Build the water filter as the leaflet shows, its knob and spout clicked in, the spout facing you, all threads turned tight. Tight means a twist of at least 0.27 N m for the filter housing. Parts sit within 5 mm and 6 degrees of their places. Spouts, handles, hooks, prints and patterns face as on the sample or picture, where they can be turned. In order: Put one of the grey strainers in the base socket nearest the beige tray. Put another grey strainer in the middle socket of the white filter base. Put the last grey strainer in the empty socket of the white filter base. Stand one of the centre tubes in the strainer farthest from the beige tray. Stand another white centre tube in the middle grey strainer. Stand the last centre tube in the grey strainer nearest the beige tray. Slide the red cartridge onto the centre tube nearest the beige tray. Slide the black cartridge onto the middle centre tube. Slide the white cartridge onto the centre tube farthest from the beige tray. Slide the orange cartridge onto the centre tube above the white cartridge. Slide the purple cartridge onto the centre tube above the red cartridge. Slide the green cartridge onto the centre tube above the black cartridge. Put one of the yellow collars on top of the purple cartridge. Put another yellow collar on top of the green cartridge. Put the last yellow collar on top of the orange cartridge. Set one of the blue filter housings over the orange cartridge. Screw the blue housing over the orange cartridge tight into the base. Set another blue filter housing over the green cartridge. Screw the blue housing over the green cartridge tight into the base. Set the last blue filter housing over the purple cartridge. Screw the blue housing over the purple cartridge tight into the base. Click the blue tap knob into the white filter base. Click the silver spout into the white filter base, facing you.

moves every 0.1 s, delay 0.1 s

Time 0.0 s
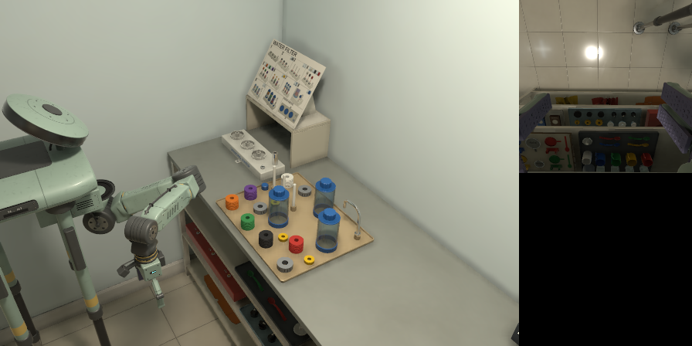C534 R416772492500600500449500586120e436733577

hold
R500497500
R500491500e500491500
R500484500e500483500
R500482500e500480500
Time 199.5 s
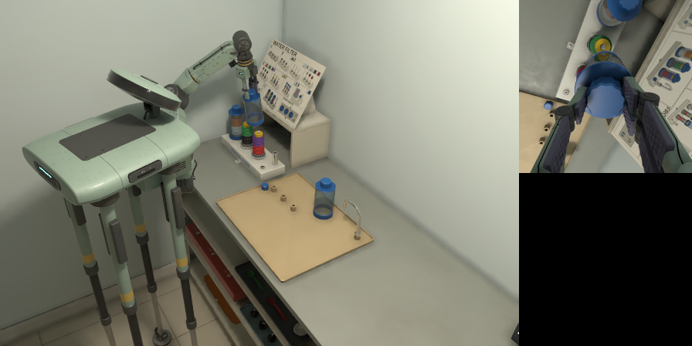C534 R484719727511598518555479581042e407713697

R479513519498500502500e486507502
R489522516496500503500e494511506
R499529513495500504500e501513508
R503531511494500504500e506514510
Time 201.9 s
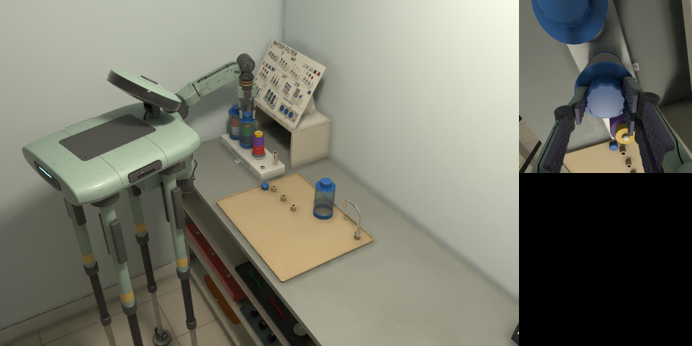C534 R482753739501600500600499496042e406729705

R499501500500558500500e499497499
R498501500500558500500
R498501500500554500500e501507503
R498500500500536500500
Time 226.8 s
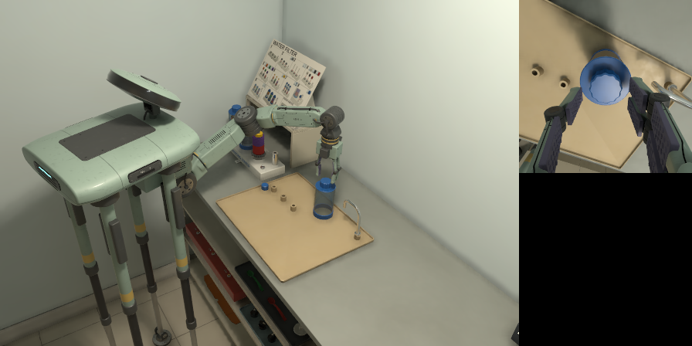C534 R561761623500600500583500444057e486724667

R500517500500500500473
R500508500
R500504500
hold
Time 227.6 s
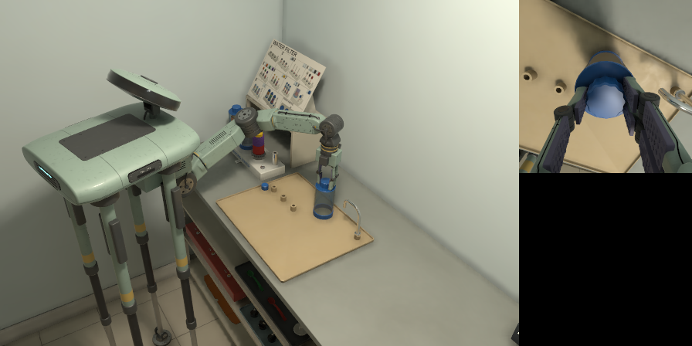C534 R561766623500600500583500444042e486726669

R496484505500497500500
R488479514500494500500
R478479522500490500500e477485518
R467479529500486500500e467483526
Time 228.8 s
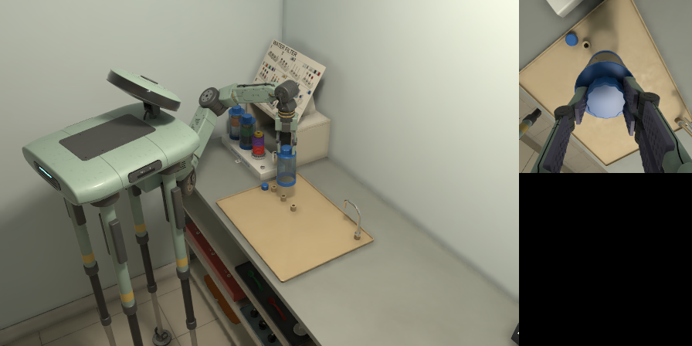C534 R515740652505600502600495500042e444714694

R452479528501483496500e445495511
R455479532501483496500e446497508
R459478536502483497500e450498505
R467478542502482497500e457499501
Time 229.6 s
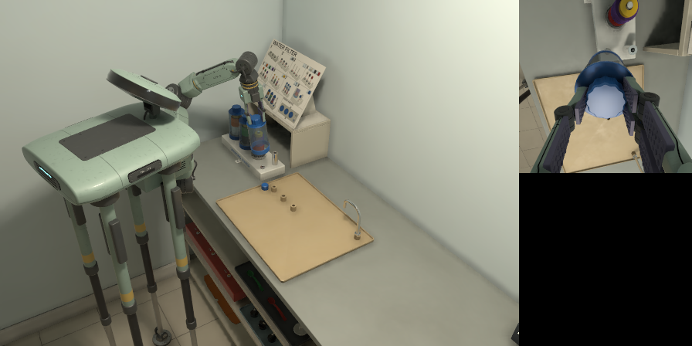C534 R492723683513599510587483546042e410711696

R511483550502482496500e503492495
R512489539501486496500e506494497
R510494526501490497500
R506498513
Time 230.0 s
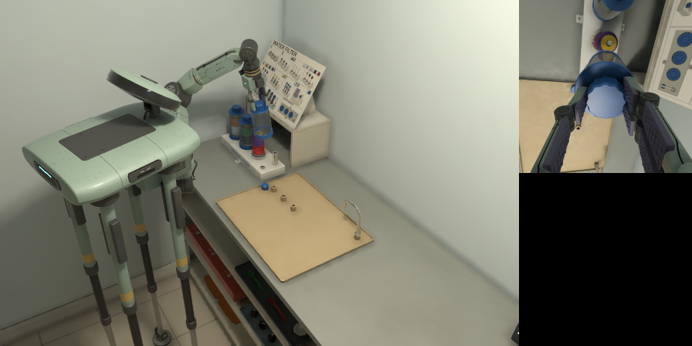C534 R496718700515598515574479564042e411709695

hold
R501500500500500500500
hold
R500500501
R497501505
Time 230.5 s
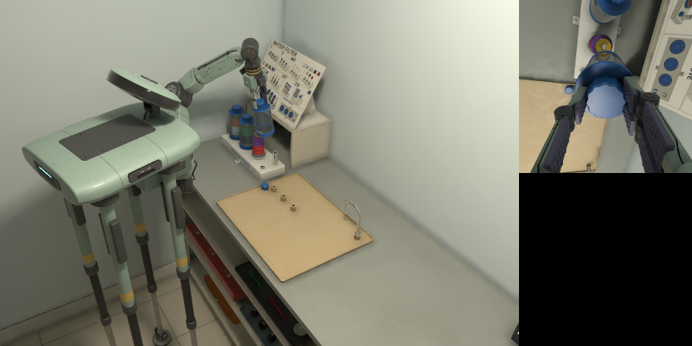C534 R496719701515598515574479564042e412709695

R492502511500500501500
R486505519500500502500
R484509524499500502500e489508504
R489518522497500503500e492511506
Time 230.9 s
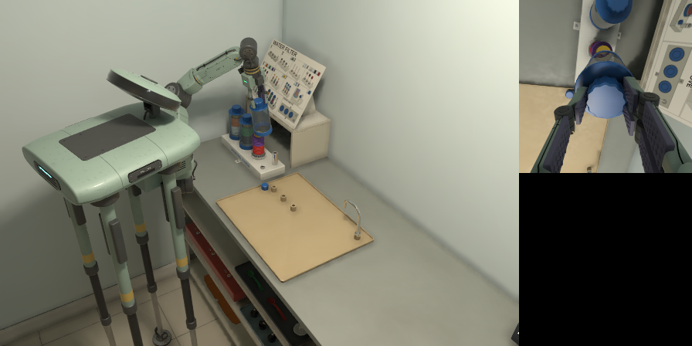C534 R493720706513598515574480564042e409712696

R497526516496500504500e500512508
R504531511495500505500e506514510
R507532509495500505500e508515510
R507532508494500505500e509515509
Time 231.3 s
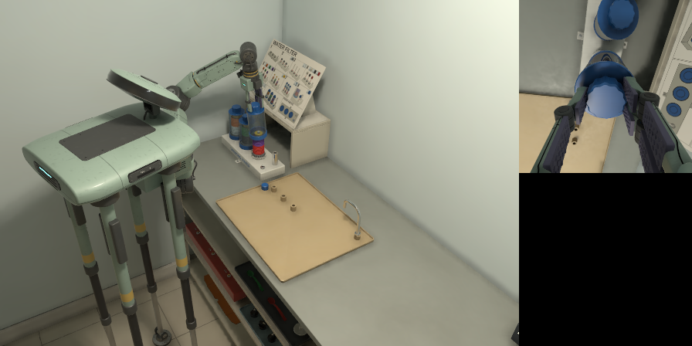C534 R492731713507599508575489565042e410717700

R506532507494500504500e508515509
R506532506495500504500e506515508
R505530505497500503500
R502523503
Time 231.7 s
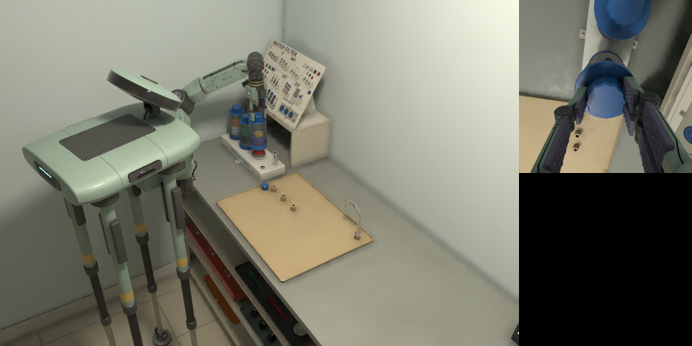C534 R494745716501600501576499566042e413724704

R500516501
R499510500500500500500
R500507500
R500505500
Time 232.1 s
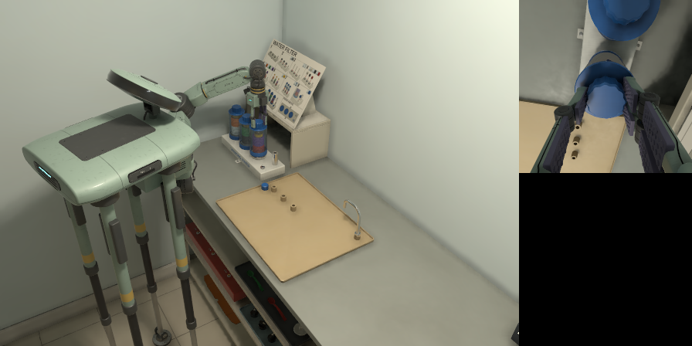C534 R495752716500600500576500565042e412727705

R500504500
hold
hold
R499501501500523500500e500501501
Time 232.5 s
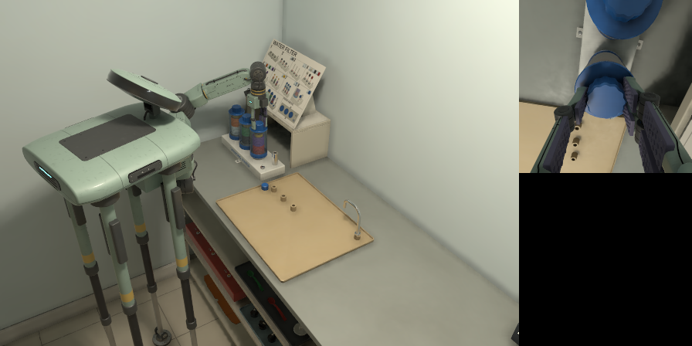C534 R495753716501600500576500565042e412728705

R498501501500546500500e500499500
R498501501500557500500e500503501
R498501501500558500500e499499499
R498501501500559500500e500501501
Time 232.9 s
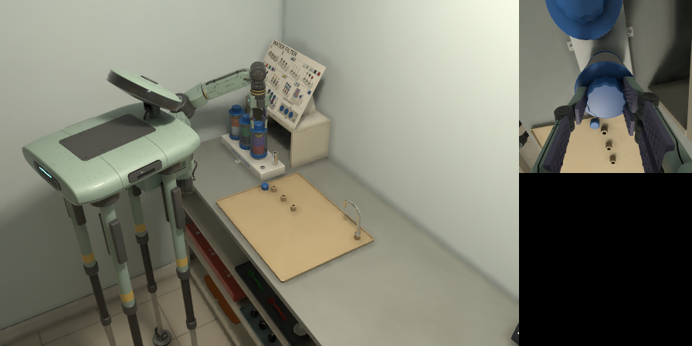C534 R495753716500600500599500510042e413728705

R498501501500558500500e499500500
R498501501500558500500e501501501
R498501501500557500500e502507503
R498501501500559500500e504512505
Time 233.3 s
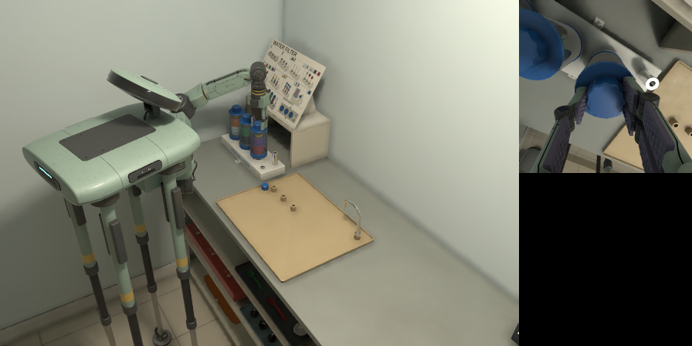C534 R495753716500600500575500434042e413729706

R498501501500554500500e502508503
R497501501500536500500
hold
R497500502500503501500
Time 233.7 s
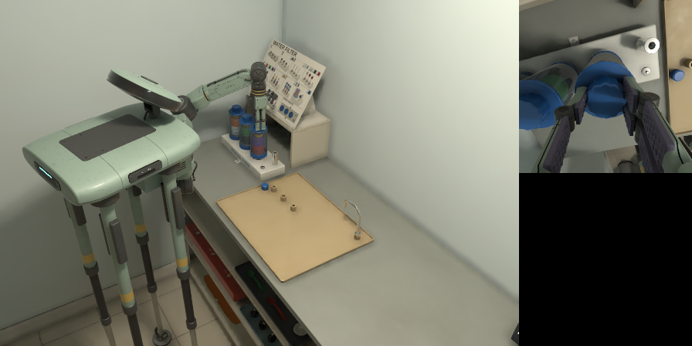C534 R495753716500600500523500403042e414731707

hold
hold
R497500501500500501515
R498500501500496501500
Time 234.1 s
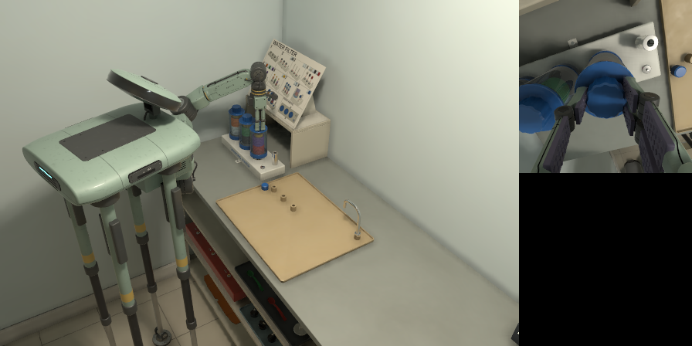C534 R495753716500600500522500402042e414731707

R499499501500477500500e495490496
R500499500500456500500
R500499499500444500500e495483493
R500501500500441500500e494483492
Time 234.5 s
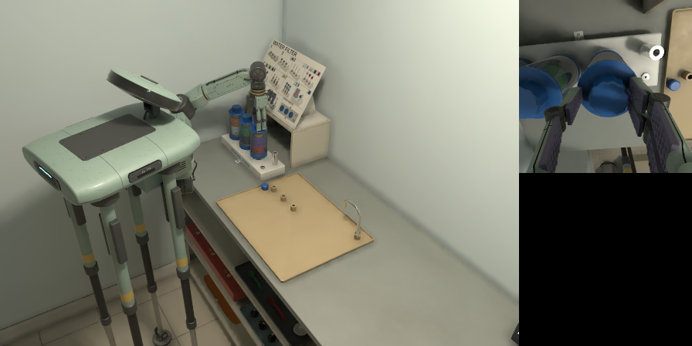C534 R494753716500600500560500420057e412727705

R500500500500441500500
R500500500500441500500e495482490
R500500500500442500500
R500500500500441500500e497492496
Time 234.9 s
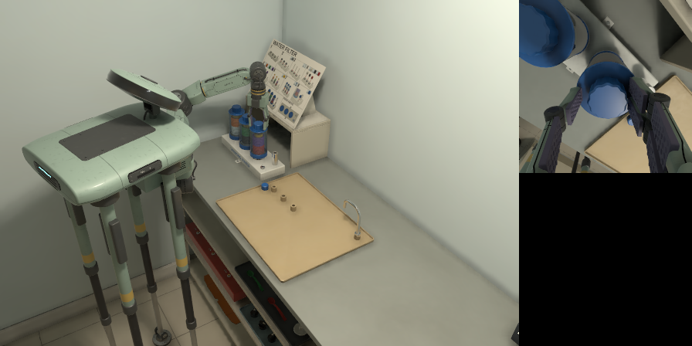C534 R495753717500600500600500491057e410719701

R500499500500443500500
R500500500500441500500e500500500
R500500500500441500500e500504502
R500500500500441500500
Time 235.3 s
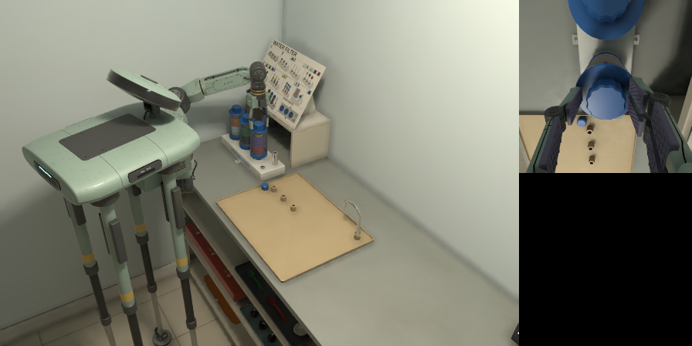C534 R495753716500600500573500568057e410719701

R500500500500443500500e500500500
R500500499500443500500e499501500
R500500500500442500500e501504502
R500500500500441500500
